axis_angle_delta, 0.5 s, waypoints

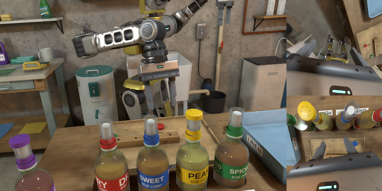R 417 -551 259, 24 -18 -95, -63 -78 0, 58. L 382 128 427, 0 0 -100, 0 -100 0, 110. Base. Camera 717 -1050 529, -55 74 -38, 82 57 -5

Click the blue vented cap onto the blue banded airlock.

right position: -13.7 -3.1 -13.1; rotation: 0.00 0.07 -1.00 6.0
left position: 0.0 0.0 0.0
base: 0.0 0.0 0.0
